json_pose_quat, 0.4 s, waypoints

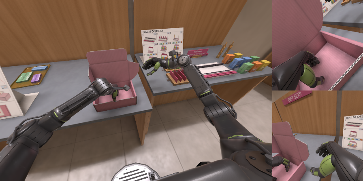R 607 -208 997, 4 75 -66, 97 14 21, 50, tips 15 14 125, 21 79 126, 4 79 125, -13 80 121, -28 82 109. L 536 13 867, 0 0 -100, -98 22 0, 46, tips 15 -16 124, 21 -75 125, 4 -77 125, -12 -78 121, -28 -80 109. Base. Camera 98 -20 1356, 68 -16 -71, -23 -97 0
{"right": {"position": [0.607, -0.208, 0.997], "rotation": [0.240, -0.566, -0.714, -0.334], "gripper": 0.050, "thumb": [0.015, 0.014, 0.125], "index": [0.021, 0.079, 0.126], "middle": [0.004, 0.079, 0.125], "ring": [-0.013, 0.080, 0.121], "little": [-0.028, 0.082, 0.109]}, "left": {"position": [0.536, 0.013, 0.867], "rotation": [0.000, -0.624, 0.781, 0.000], "gripper": 0.046, "thumb": [0.015, -0.016, 0.124], "index": [0.021, -0.075, 0.125], "middle": [0.004, -0.077, 0.125], "ring": [-0.012, -0.078, 0.121], "little": [-0.028, -0.080, 0.109]}, "base": [0.000, 0.000, 0.000]}

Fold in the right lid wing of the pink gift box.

{"right": {"position": [0.637, -0.214, 0.998], "rotation": [0.302, -0.629, -0.606, -0.383], "thumb": [0.015, 0.015, 0.124], "index": [0.021, 0.079, 0.125], "middle": [0.004, 0.079, 0.126], "ring": [-0.013, 0.080, 0.122]}, "left": {"position": [0.533, 0.014, 0.852], "rotation": [-0.003, -0.624, 0.781, 0.009], "gripper": 0.047, "thumb": [0.016, -0.019, 0.125], "index": [0.022, -0.082, 0.126], "middle": [0.004, -0.079, 0.126], "ring": [-0.012, -0.077, 0.122], "little": [-0.028, -0.079, 0.109]}}
